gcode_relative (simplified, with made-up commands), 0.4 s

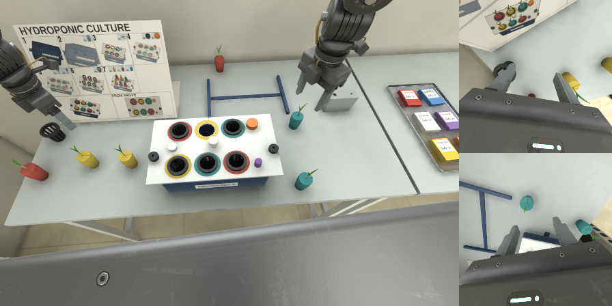R 499 -280 1022, 0 0 -100, -90 -44 0, 66. L 565 446 957, -1 0 -100, -69 -73 1, 75. Base. Camera 116 -8 1445, 49 -6 -87, -12 -99 0

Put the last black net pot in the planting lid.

T2 G91 G1 X10.6 Y70.8 Z-17.5 A0.1 B0.0 C1.0 S75.4
